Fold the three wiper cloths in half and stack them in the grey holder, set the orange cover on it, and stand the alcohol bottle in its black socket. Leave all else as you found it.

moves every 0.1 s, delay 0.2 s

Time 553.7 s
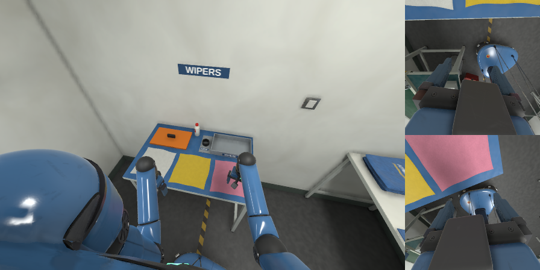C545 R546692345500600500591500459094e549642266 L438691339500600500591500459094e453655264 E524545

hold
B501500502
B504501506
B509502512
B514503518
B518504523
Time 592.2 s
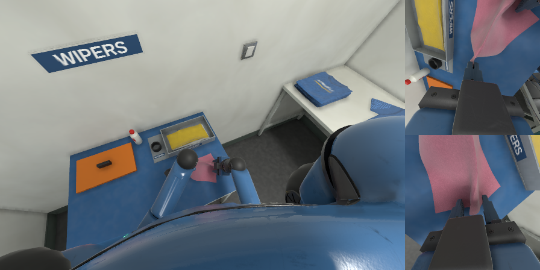C558 R515706326465589531503468595045e552646230 L477678320488595529537531413002e446651238 E484558

R500500500
hold
hold
hold
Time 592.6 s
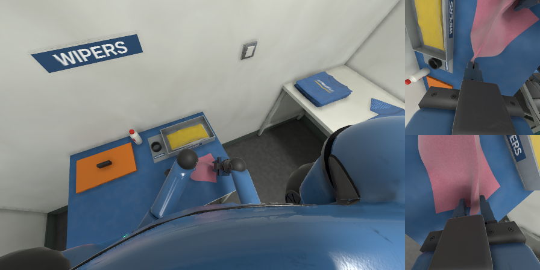C558 R515706326465588532503467594034e552646230 L477678320488595529537531413002e446651238 E484558

R500500500500500500488
hold
hold
hold
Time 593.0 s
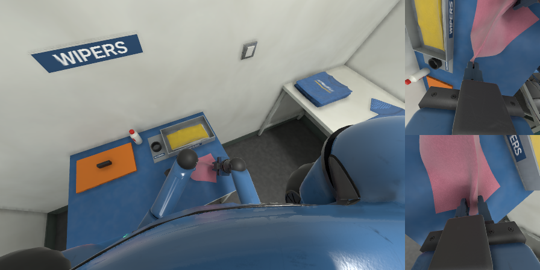C558 R515706326465588531503467595021e552646230 L477678320488595529537531413002e446651238 E484558

R500500500500500500490
hold
R500499500500500500497
hold
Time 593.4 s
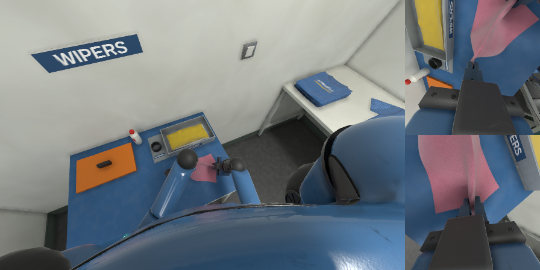C558 R515706326465588531503467595011e552646230 L477678320488595529537531413002e446651238 E484558

hold
hold
R500500499500500500495
R500500499500500500495
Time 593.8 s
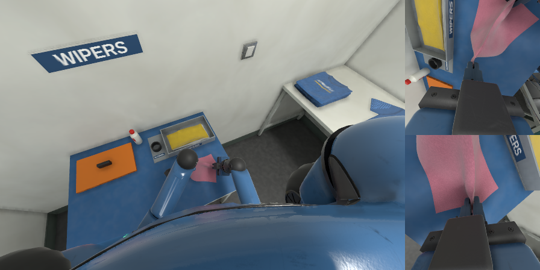C558 R515706326465588531503467595010e552646230 L477678320488595529537531413002e446651238 E484558

R500500500
hold
hold
hold
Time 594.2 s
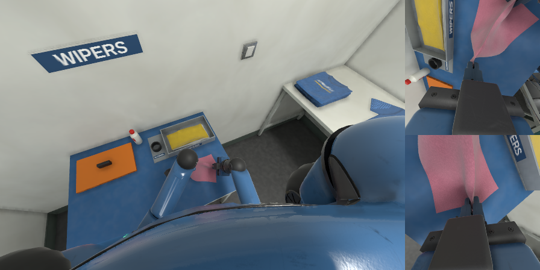C558 R515706326465588532503467595008e552646230 L477678320488595529537531413002e446651238 E484558

hold
hold
hold
hold
R500498501 L500499500
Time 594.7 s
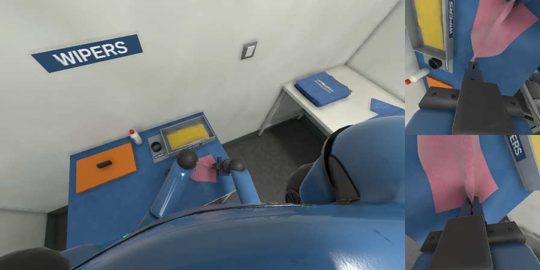C558 R515706326465588532503467595008e552646230 L477678320488595529537531413002e446651238 E484558

R502489504500497497500 L499498501
R504477508500493493500 L499497501
R505467512501491490500 L499496502501500500500
R505462515502490489500 L498495503
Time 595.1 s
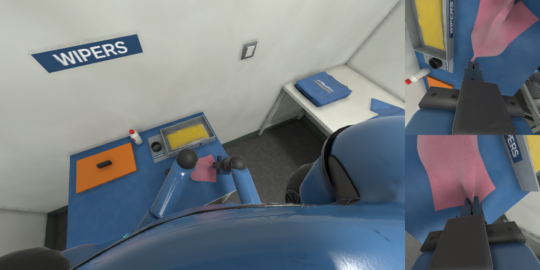C558 R516703327467589530499467595008e552646231 L477678320488595529537531413002e446651239 E484558

R504459518503490489500 L497492505502499501500
R503458520504490490500 L496488507503499502500
R500458523505491491500 L495484510504500502500
R498459524506492493500 L493482512504500502500
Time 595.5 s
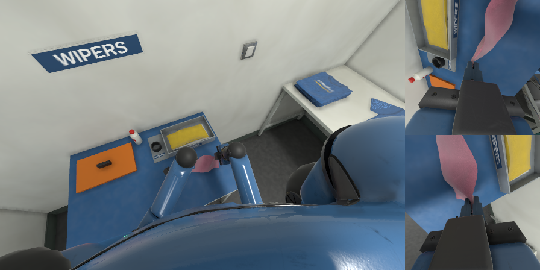C558 R518685335477593530479465591008e551649240 L476675322487594531537534414002e447651240 E484558

R497464522506494495500 L494483511504500502500
R498472517505496496500 L496486509504500501500
R499485510503498497500 L497492505
R499495503502499499500 L499497501
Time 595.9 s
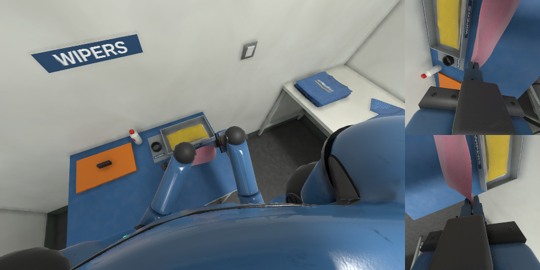C558 R517669344483592536466460585008e548651254 L473668326484592536536540416002e448650242 E484558

hold
hold
hold
hold
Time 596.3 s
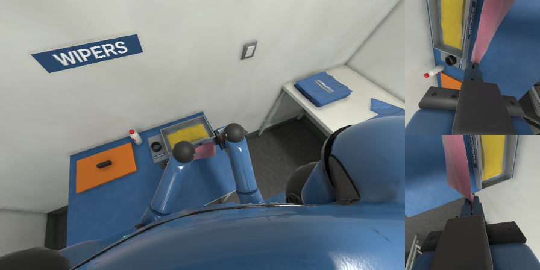C558 R517666346484591538464459584008e547651257 L473666327484591538536541416002e448650243 E484558

hold
hold
hold
hold
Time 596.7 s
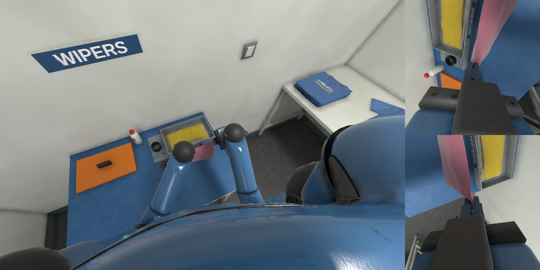C558 R517666346484591538464459584008e547651257 L473666327484591537536541416002e448650243 E484558

hold
hold
hold
hold
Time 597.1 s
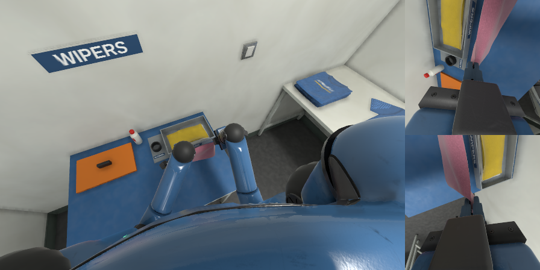C558 R517666346484591538464459584008e547651257 L473666327484591537536541416002e448650243 E484558

hold
hold
hold
hold
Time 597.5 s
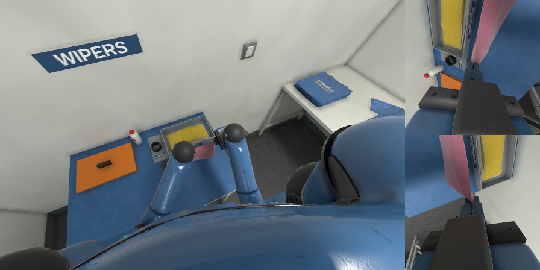C558 R517666346484591538464459584008e547651257 L473666327484591537536541416002e448650243 E484558

hold
R499500502 L499500502
R493501514501501499500 L492500514501500501500
R486503527502501498500 L485500527
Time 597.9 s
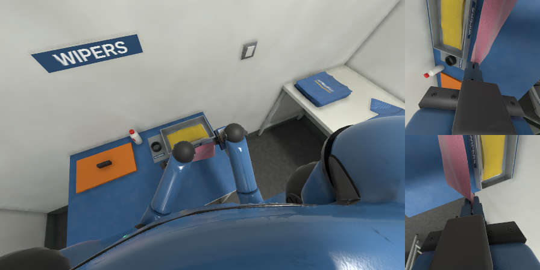C558 R517666346484591538464459584008e547651257 L473666327484591537536541416002e448650243 E484558

R480504538503501498500 L479501538502500501500
R477505545504502497500 L476501545503500501500
R476505548504503497500 L475501547503500501500
R476504547504502497500 L475501546503500501500
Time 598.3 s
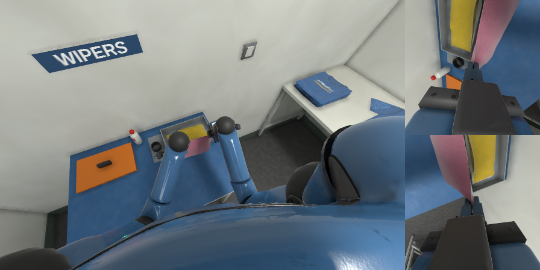C558 R510668359488590541464457583008e543651266 L465667341483590539536543417002e449649249 E484558

R477506545504502498500 L476502545
R477508545504502498500 L477505545502500501500
R478512545 L478510545502500501500
R479516545502500499500 L479514545
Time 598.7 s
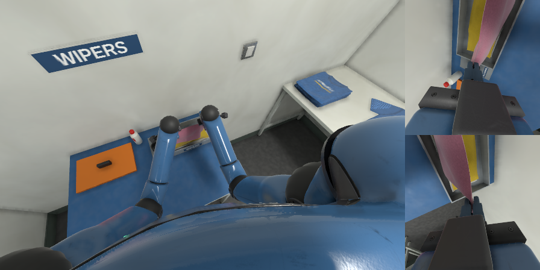C558 R500671380493588546465455582008e535648283 L455668361482589541536545418002e449645263 E484558

R481520544 L480518544
R484522537 L484521537
R495523513500500500500 L496523511
R506522488499500500500 L507524484500500500500
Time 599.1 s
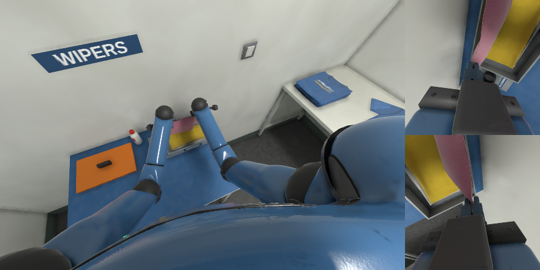C558 R491679400495588548465454581008e528640298 L445675381482589542535546419002e448639276 E484558

R512521474498500500500 L513523471499500499500
R512518472498500500500 L513521469498500499500
R511520475497500500500 L512522472497501499500
R510522478496500499500 L511525476497500499500
